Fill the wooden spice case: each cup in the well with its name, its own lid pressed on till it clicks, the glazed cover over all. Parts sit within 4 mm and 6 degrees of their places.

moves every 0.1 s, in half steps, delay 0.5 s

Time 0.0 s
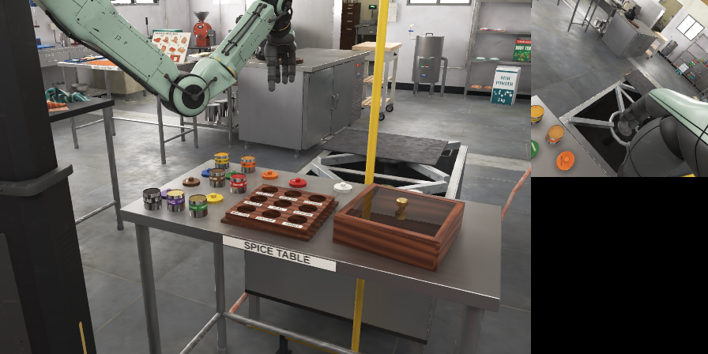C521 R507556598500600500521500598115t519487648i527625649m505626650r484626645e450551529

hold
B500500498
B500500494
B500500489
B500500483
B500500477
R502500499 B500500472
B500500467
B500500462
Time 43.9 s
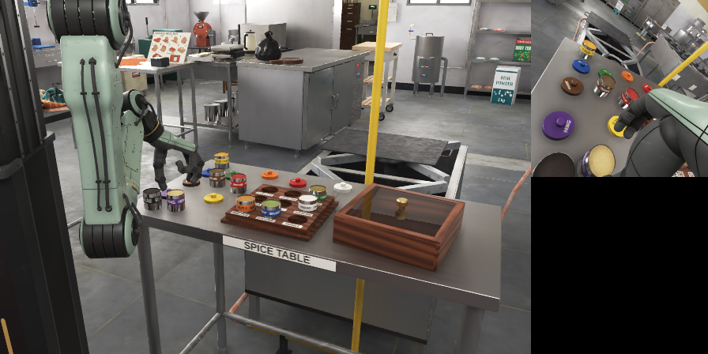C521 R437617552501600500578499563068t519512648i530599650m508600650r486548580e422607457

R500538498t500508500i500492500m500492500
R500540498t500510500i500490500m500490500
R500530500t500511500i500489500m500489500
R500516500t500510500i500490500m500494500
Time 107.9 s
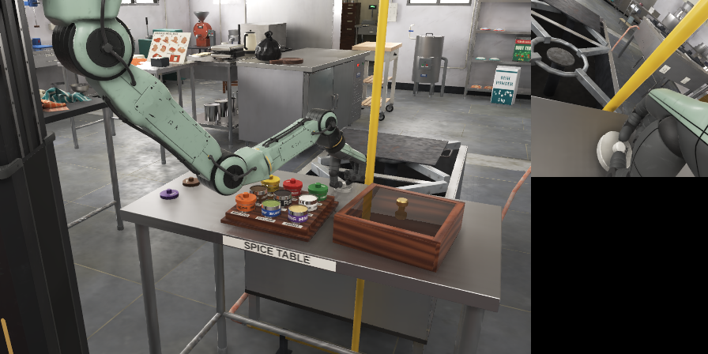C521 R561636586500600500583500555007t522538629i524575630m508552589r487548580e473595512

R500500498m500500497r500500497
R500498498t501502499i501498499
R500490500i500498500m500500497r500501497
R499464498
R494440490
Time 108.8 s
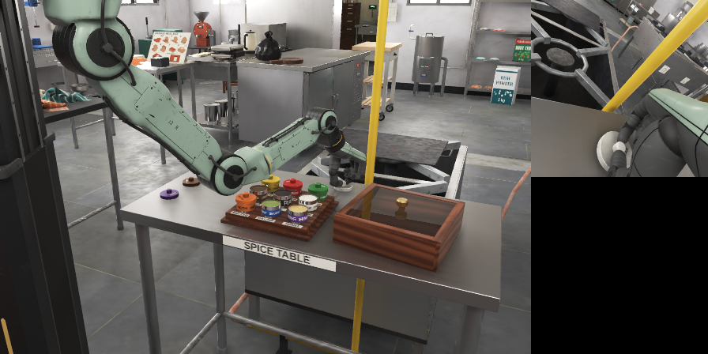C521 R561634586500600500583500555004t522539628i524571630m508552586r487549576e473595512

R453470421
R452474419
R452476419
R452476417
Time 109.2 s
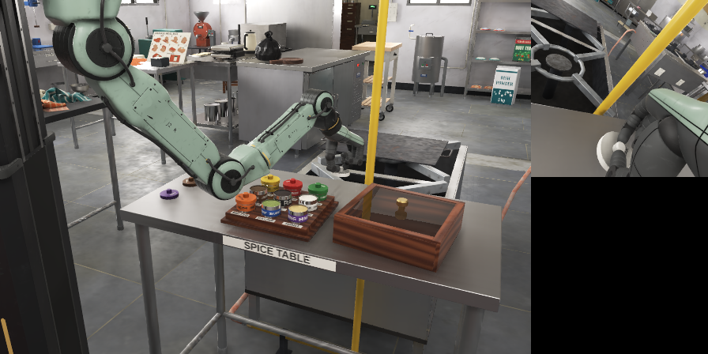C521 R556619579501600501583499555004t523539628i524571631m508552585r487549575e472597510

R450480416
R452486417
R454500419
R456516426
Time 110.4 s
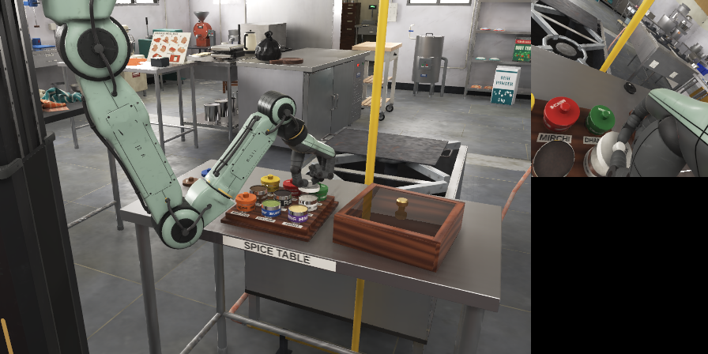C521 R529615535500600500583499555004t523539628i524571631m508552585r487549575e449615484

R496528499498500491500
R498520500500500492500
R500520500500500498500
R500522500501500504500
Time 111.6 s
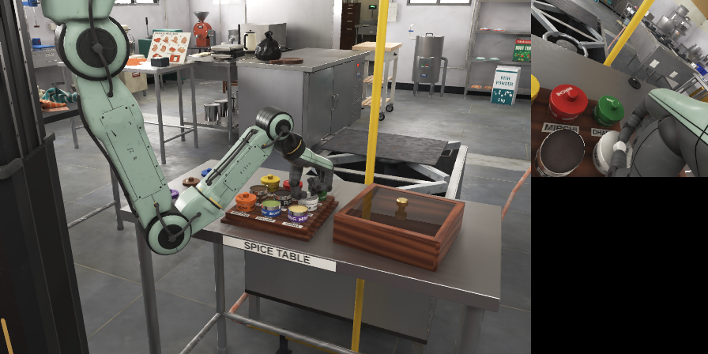C521 R529622535502600501583498555004t522539627i524570629m508552585r487549575e444617482

R498496500t500499500i500501500
R500488500t500498499
R511462507i500501499
R527442517500502500500t500498500i500502500
R555460536500504502500t500495501i499507501m500500502r500499502
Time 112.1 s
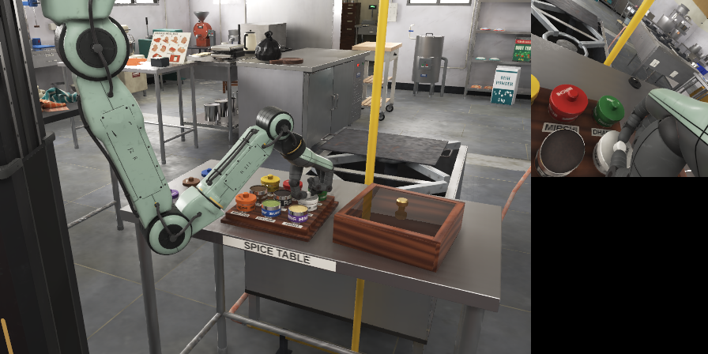C521 R528622535501600501583498555004t522539627i524571629m508552585r487549575e444617482

R580488552500506502500i499507501m500500503r500499503
R591506559500506500500t500498501i499506501m500500504r500499503
R591516559500506498500t500500501r500500502
R589520556500508498500t500500501
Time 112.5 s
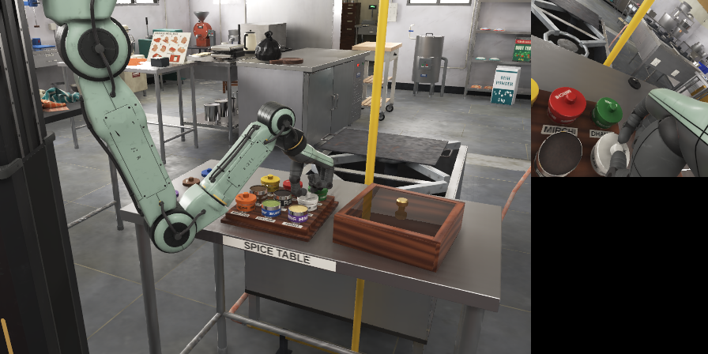C521 R529618535501600500583500555006t522537627i524571629m508552585r487549575e447616484

R589520556502508499500r500500501
R589522556503506497500
R587522556501506496500
R580520552501508496500
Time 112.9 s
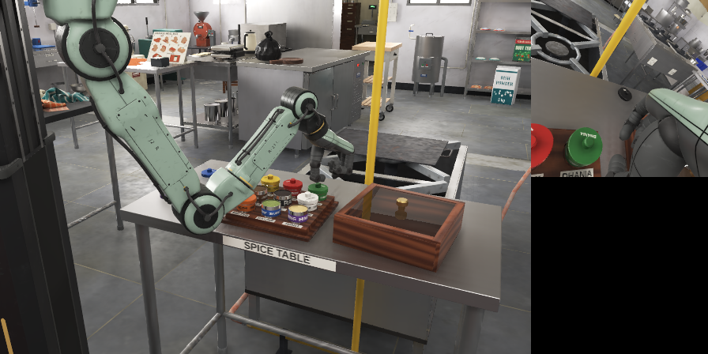C521 R545614545499600499585501552014t522533628i523579630m508552588r487548578e462608493

R575518547
R568518543503506497500
R559516537503506497500
R554518533501504496500
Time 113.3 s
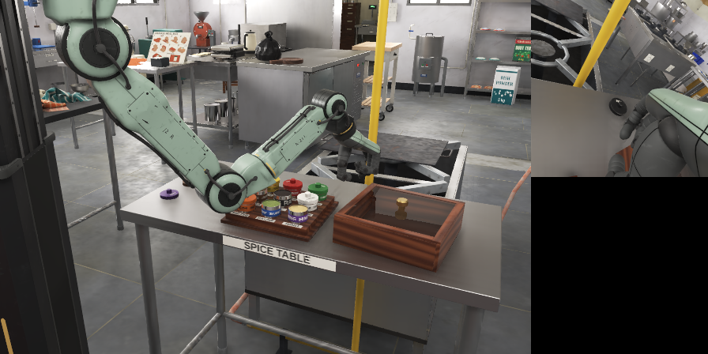C521 R565619557498600499588502548014t522533629i523580630m508552589r487548579e475599501

R550518532501504496500
R544524529501504496500
R536528523
R520520513
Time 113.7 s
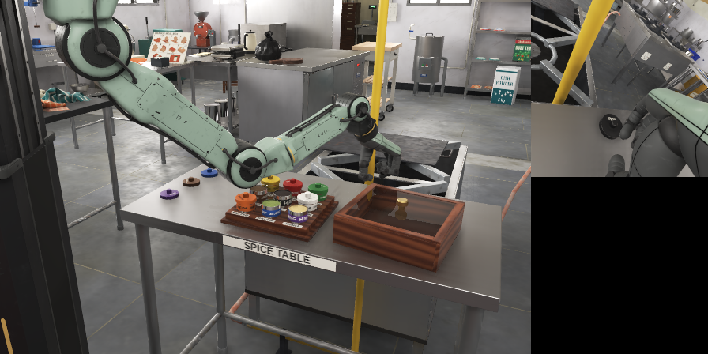C521 R582623568498600499590502544014t522533629i523580630m508552589r487548580e486586508

hold
R500502500502502499500
hold
hold
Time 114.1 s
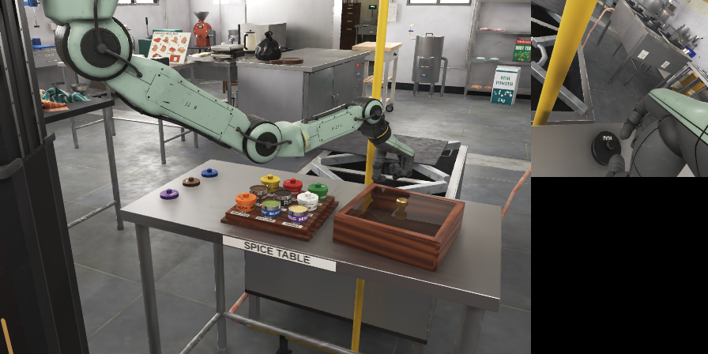C521 R593627574499600499591501541014t522533629i523580630m508552589r487548580e494573514

hold
hold
R500518498t500503500i500498501
R500534498t500505500i500496501
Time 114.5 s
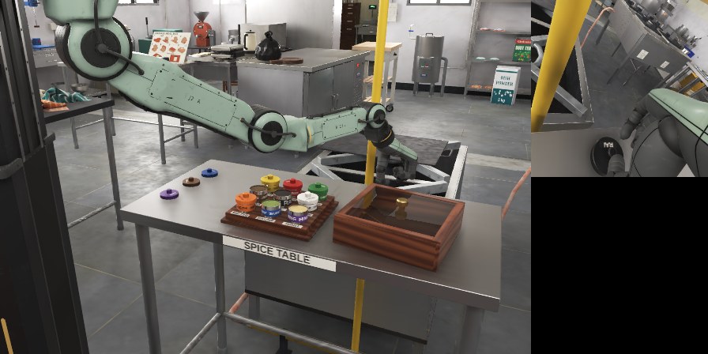C521 R596629576500600500592500540014t522533629i523580630m508552589r487548580e496569515

R500530500i501495500
R502514500i501495500
R500504500i501495500
Rt500501500i500495500
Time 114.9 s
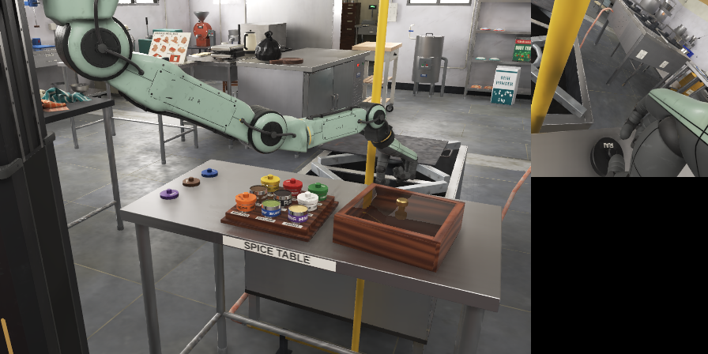C521 R596630576500600500592500540014t522533629i523580630m508552589r487548580e496570515

Rt500502500i500495500
Rt500503500i501495500
Rt500500499i500499499m500500499r500500499
Rt500499499m500500498r500500498
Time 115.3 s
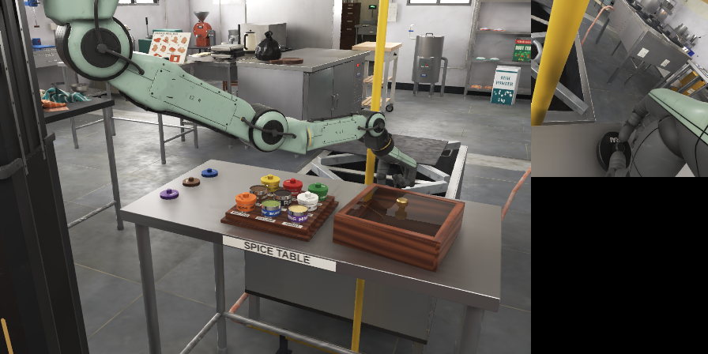C521 R596635576500600500592500540007t522537629i524575631m508552589r487548580e497569516

Rm500500497r500501497
Rt500502499i500498499m500500497
R500498500r500500498
R500490500i500498500
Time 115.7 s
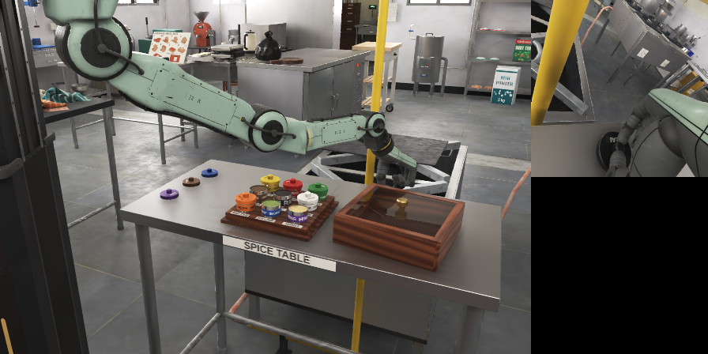C521 R596635576500600500592500540004t522538629i524570632m508552589r487548580e497569515

R495466497r500500499
R485444494500498500500m500500499
R470448487
R457462482500498500500
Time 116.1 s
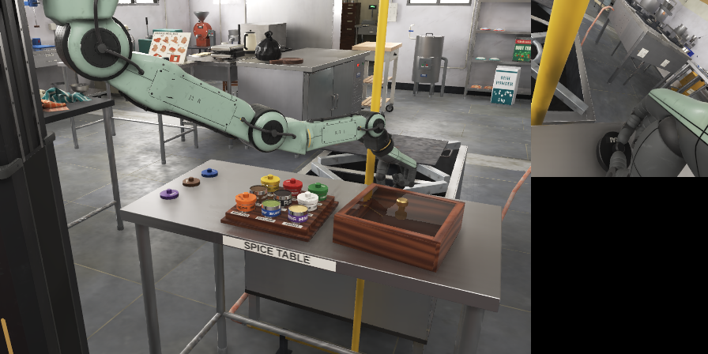C521 R596635576500600500592500540005t522538628i524570630m508552586r487549577e497569515

R451472480500496500500
R446474477498496501500
R437478473498496501500
R427480468500496502500
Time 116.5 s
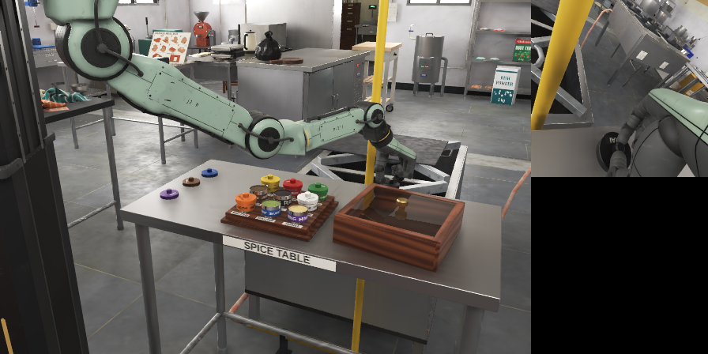C521 R594627575500600501591500541004t522538628i524570631m508552585r487549575e495573514

R420480464499496504500
R414480463499494504500
R410480462500494502500
R408480462498494501500
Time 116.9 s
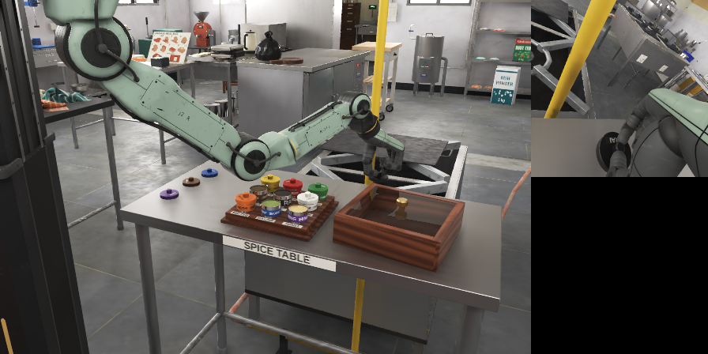C521 R582620571501600500590499543004t522538628i524570631m508552585r487549575e487585510

R406480461497494503500
R406480461497494503500
R409480460499494504500
R409480460499494504500
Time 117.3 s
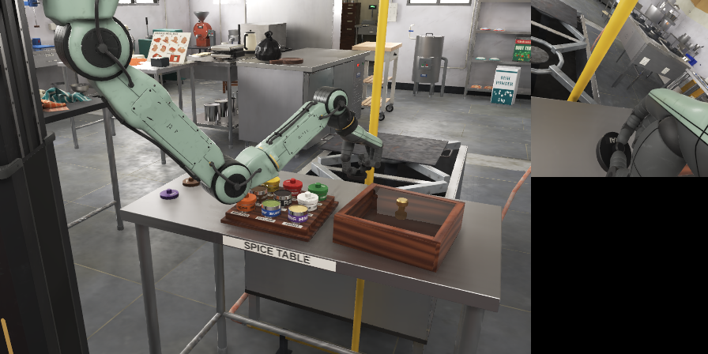C521 R562615562502600501589498546004t522538628i524570631m508552585r487549575e472600503

R406482461497494503500
R406486461497494503500
R408500462499494504500
R416516464499494504500
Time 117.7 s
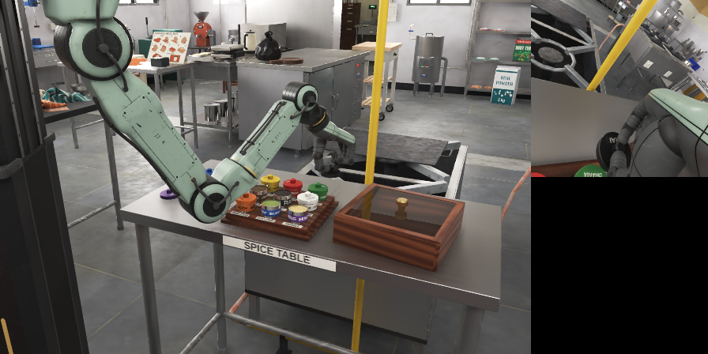C521 R543611555502600501587498550004t522538628i524570631m508552585r487549575e464606498

R442534474
R472544489
R490532498
hold
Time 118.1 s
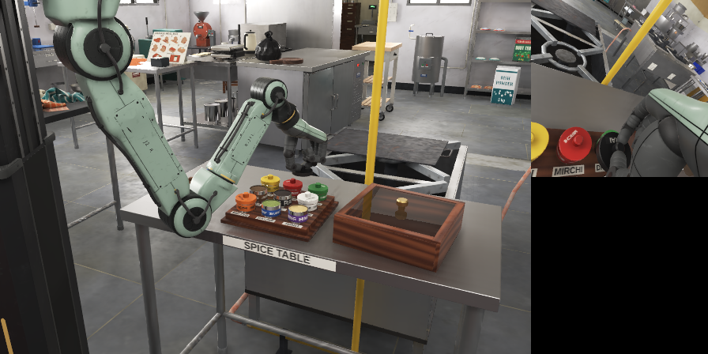C521 R523607547501600501585498553004t522538628i524570631m508552585r487549575e453612493

hold
hold
R500514498
R502528499
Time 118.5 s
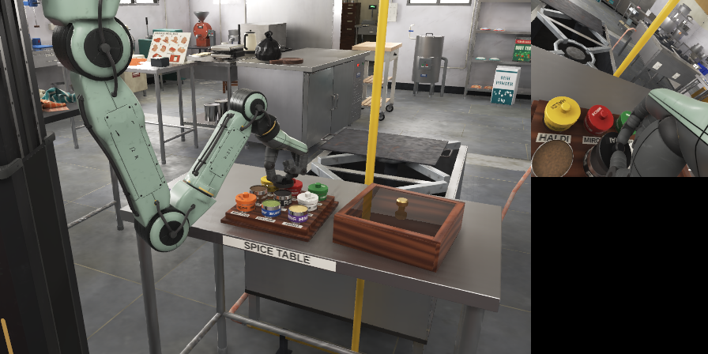C521 R512615543500600500583500555004t522538628i524570631m508552585r487549575e441617485

R502526500
R500522500
R498520500
R498520500
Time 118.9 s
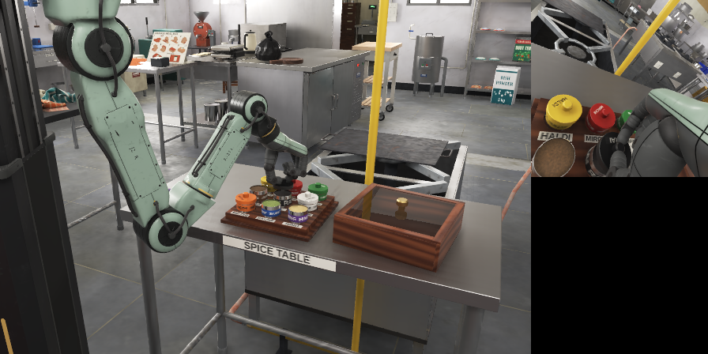C521 R512615543500600500583500555004t522538628i524570631m508552585r487549575e440617485

R500522500
R500528500
R500528500
hold
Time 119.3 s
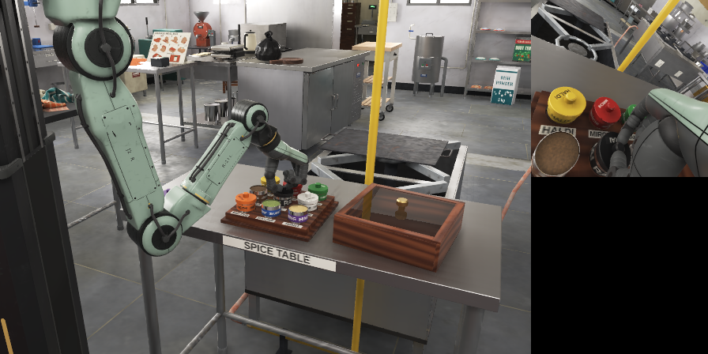C521 R513621542499600500583500555004t522538628i524570631m508552585r487549575e437618482

R500526500
hold
R500524500i500499501
R500514500t500501500i500499500
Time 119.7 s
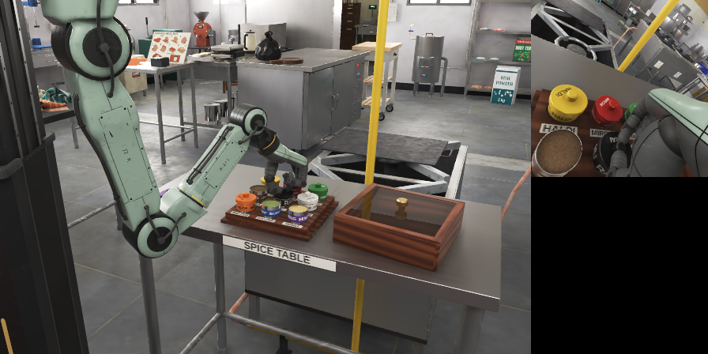C521 R513622543501600501583499555004t522538627i525569629m508552585r487549575e436618481

R500502500t500499500i500501500
R500496500
R498488501t500498500i500501500
R488462507i500501500
R475442519t500497500i500503500
R449456539t500495501i499508501m500500502r500500501
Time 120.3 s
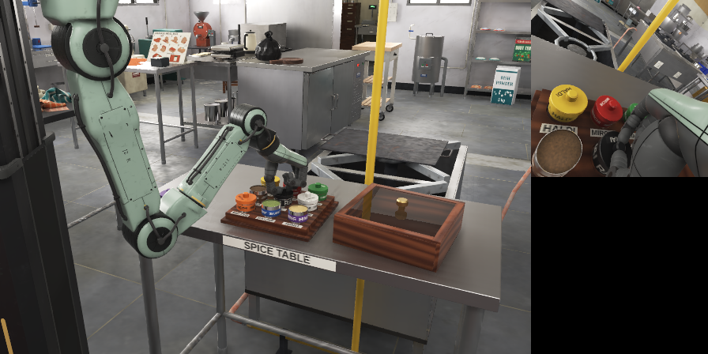C521 R512622543500600501583499555004t522538627i525569629m508552585r487549575e436618481

R427484557t500496501m500500503r500500503
R415504564t500499501i499505501m499500504
R410514565r500499503
R413518563i499501500
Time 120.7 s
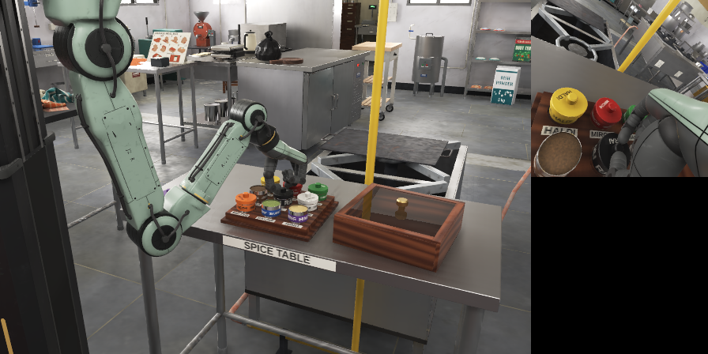C521 R511619543500600500583500555006t522536627i524571629m508552585r487549575e438618483

R415520564m500500501
R415520564i500501500
R415518564
R414518566
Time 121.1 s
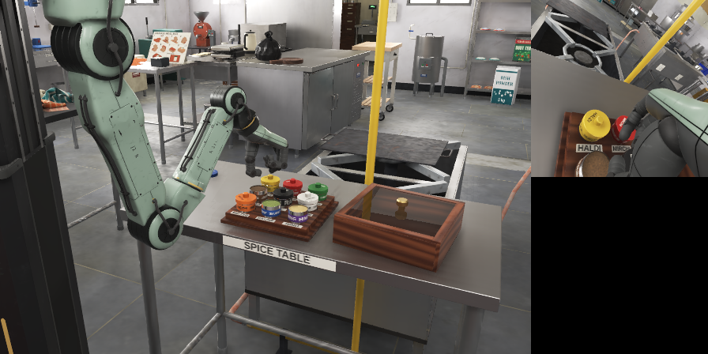C521 R497613554500600500583500555014t522532628i524579630m508552588r487549578e436617488

R415520564
R415520564
R415520564
R415522564
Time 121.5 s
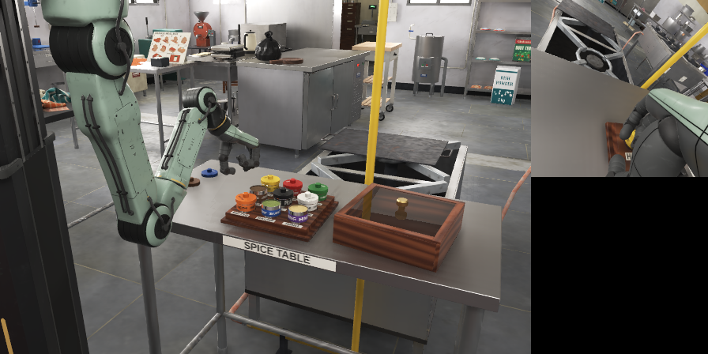C521 R478618569500600500584500555014t522533628i523580630m508552589r487548579e430618490

R420524561
R440528545
R460528530
R480518514
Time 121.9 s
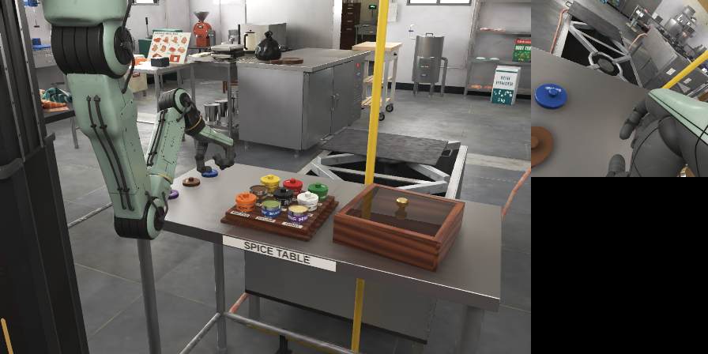C521 R459622584500600500584500555014t522533628i523580630m508552589r487548579e425617496

hold
hold
hold
hold
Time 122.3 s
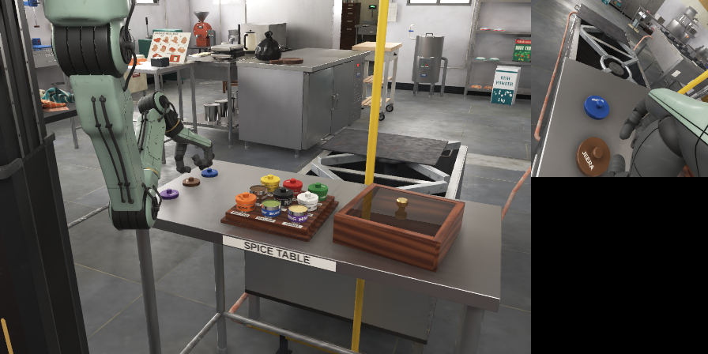C521 R443627597500600500584500555014t522533628i523580630m508552589r487548579e420615503

R502518500t500501500i500498500
R502532500t500505500i500495500
R502528500
R500516500i500495500
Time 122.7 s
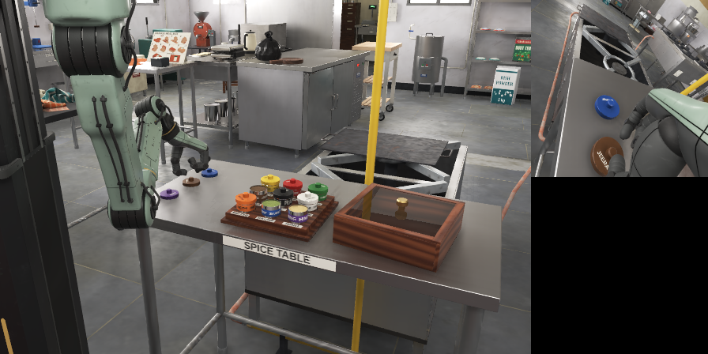C521 R440630599500600500583500555014t522533628i523580630m508552589r487548579e420614503

Ri500495500
Ri500495500
Rt500501500i501495500
Rt500503500i500495500
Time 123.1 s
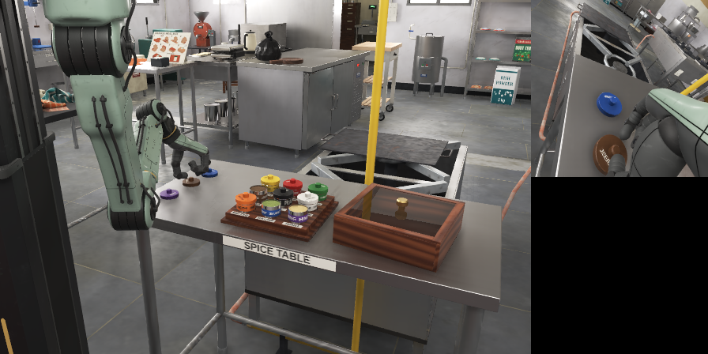C521 R440633599500600500583500555012t522534628i523578630m508552589r487548579e420615502

Rt500499500i500499500
Rt500500499i500499499m500500499r500501499
Rm500500497r500501497
Rt500502499i500498499
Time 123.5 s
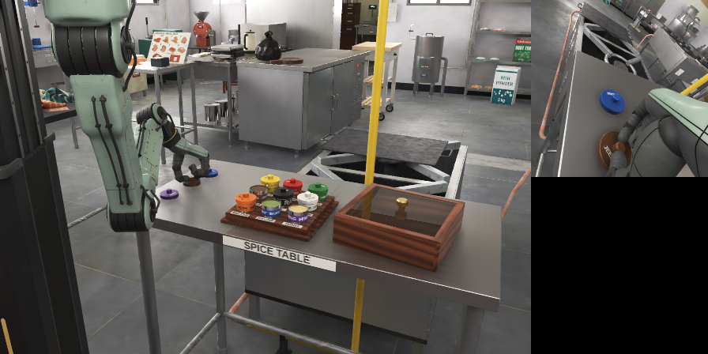C521 R440635599500600500583500555005t522538628i524572631m508552589r487548579e420615501

R500498500m500500497r500500498
R502490499r500500499
R508464494r500500499
R518440486t501502500m500500499
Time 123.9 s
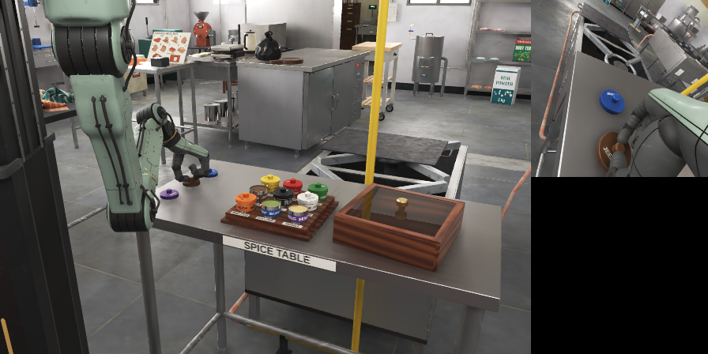C521 R440635599500600500583500555005t522537629i524570631m508552589r487548579e420615501

R541438467
R562448447
R573462437
R577472434
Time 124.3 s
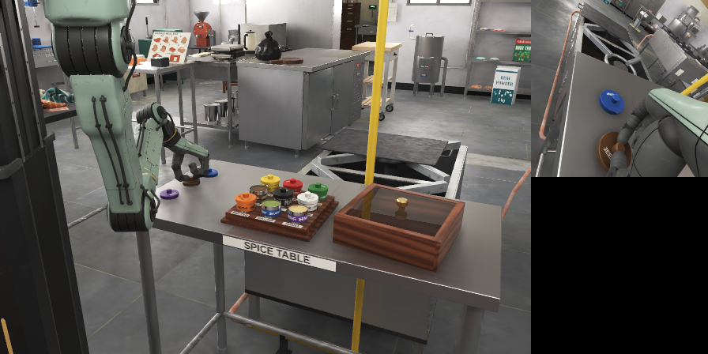C521 R441634599500600500583500555004t522538628i524570631m508552586r487549576e420615501

R579476435
R579478435
R577478434
R577478434
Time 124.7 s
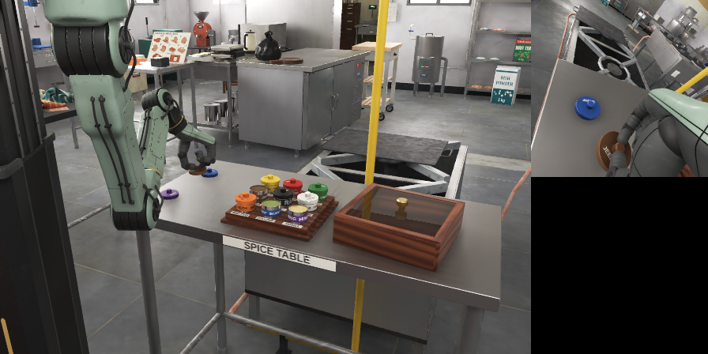C521 R449622592500600501583500555004t522538629i524570631m508552585r487549576e422615501

R579478435499500498500
R579480435
R580488433
R575498438
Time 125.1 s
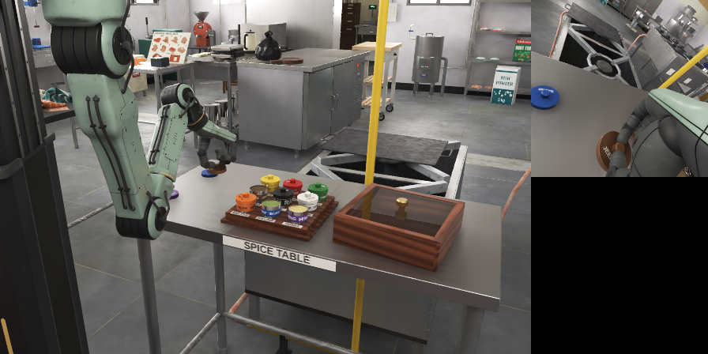C521 R466616577499600501583500555004t522538629i524570631m508552585r487549576e427617495

R554516455
R529528474
R511522488
hold
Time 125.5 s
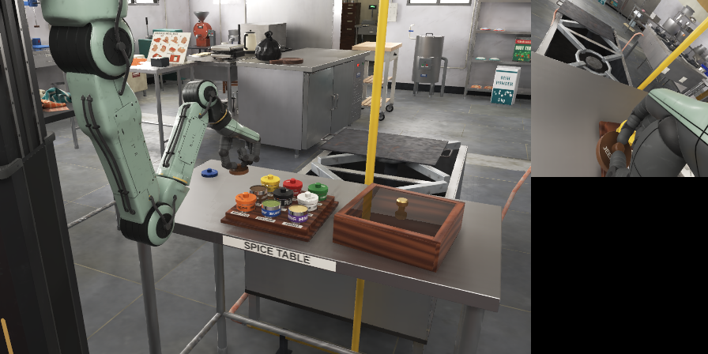C521 R483611562500600501583500556004t522538629i524570631m508552585r487549576e432617490

hold
hold
R500512502497500503500
R500524502495500505500
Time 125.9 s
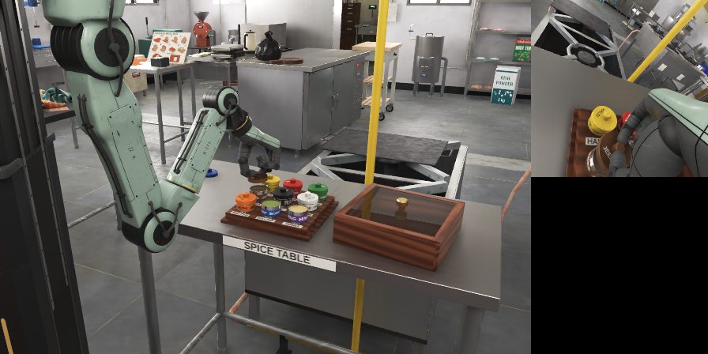C521 R495615551500600500583500556004t522538629i524570631m508552585r487549576e433618484

R500526500495500505500
R498522500497500505500
R500520500500500502500
R500520500503500497500
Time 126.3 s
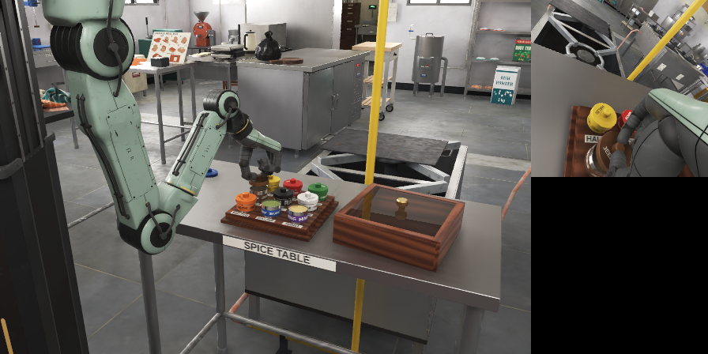C521 R496615551500600500583500555004t522538629i524570631m508552585r487549576e433618484

R498524500506500493500
R498530500505500495500
R498528500
R500526500498500500500
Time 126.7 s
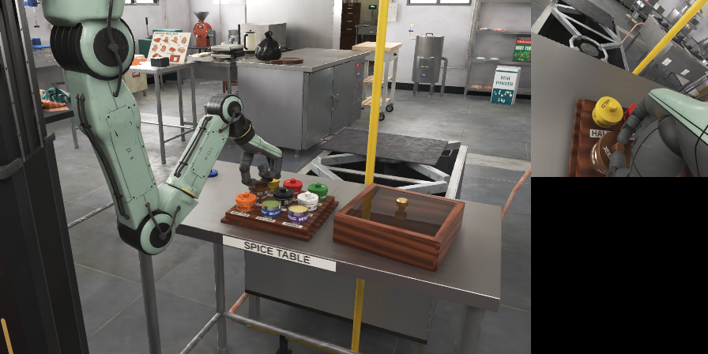C521 R495620551496600497583505555004t522538629i524570631m508552585r487549576e433618484

hold
hold
R500514500t500501501i500499501
R500502500t500499500i500499500
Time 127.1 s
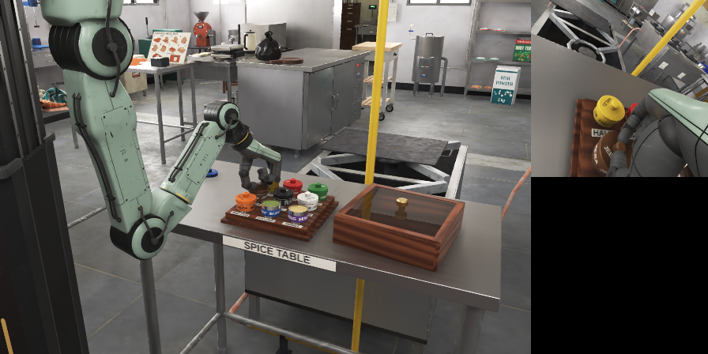C521 R495622551500600501583499555004t522538627i525569629m508552585r487549576e429619480

R500496500i500501500
R498488501
R491462512t500499500i500502500
R481444526t500498500
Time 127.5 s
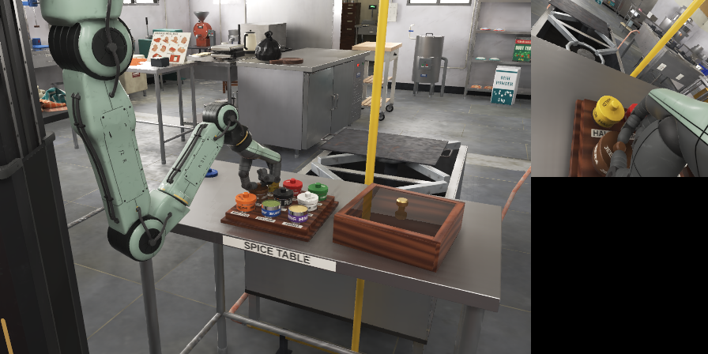C521 R495622551501600502583498555004t522538627i525569629m508552585r487549576e429619479

R466462556t500495501i499508501m500500502r500500501
R450492581i499508501m500500503r500500503
R442510589t500498501
R442520589m500500503
